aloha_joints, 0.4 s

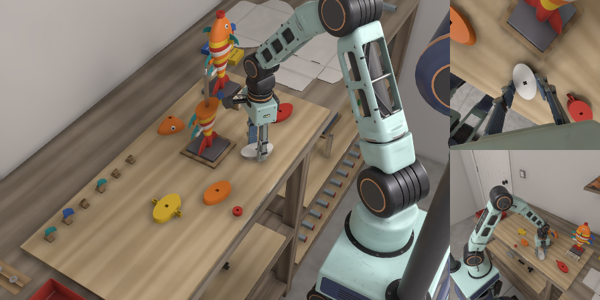R joints 28 28 5 115 -4 37 -72, 429 -177 39, 0 0 -100, 79 -62 0, 51. Torso joints 354. Base. Camera -76 821 1121, 37 -61 -70, -85 -52 0
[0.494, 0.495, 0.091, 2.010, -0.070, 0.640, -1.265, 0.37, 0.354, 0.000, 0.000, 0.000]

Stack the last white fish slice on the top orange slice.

[0.502, 0.426, 0.108, 1.984, -0.065, 0.734, -1.292, 0.34, 0.354, 0.000, 0.000, 0.000]
